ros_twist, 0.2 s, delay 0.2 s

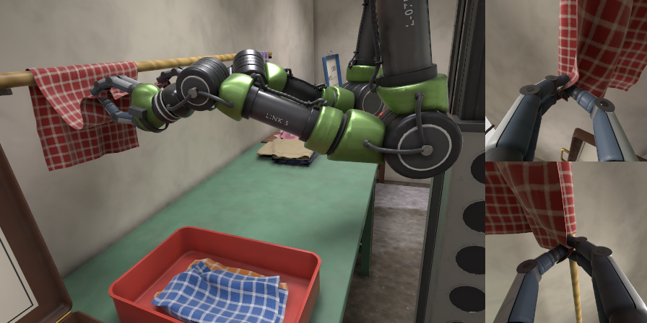R 569 89 477, 96 5 27, -27 -2 96, 0, tips 0 -5 145, 12 5 148, -12 5 147. L 558 294 477, 96 5 27, 27 2 -96, 0, tips 0 4 145, 12 -4 147, -12 -4 147. Base. Camera 39 716 521, 44 -84 -33, -90 -43 -10

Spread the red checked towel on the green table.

right_twist: {linear: {x: -0.033, y: -0.072, z: 0.082}, angular: {x: 0.01, y: -0.16, z: 0.08}}
right_gripper: {position: 0.000}
right_thumb: {thumb_x: 0.000, thumb_y: 0.000, thumb_z: 0.000}
right_index: {index_x: 0.000, index_y: 0.000, index_z: 0.000}
right_middle: {middle_x: 0.000, middle_y: 0.000, middle_z: 0.000}
left_twist: {linear: {x: -0.052, y: -0.080, z: 0.079}, angular: {x: 0.02, y: -0.12, z: 0.09}}
left_gripper: {position: 0.000}
left_thumb: {thumb_x: 0.000, thumb_y: 0.000, thumb_z: 0.000}
left_index: {index_x: 0.000, index_y: 0.000, index_z: 0.000}
left_middle: {middle_x: 0.000, middle_y: 0.000, middle_z: 0.000}
cmd_vel: {linear: {x: 0.000, y: 0.000}, angular: {z: 0.00}}
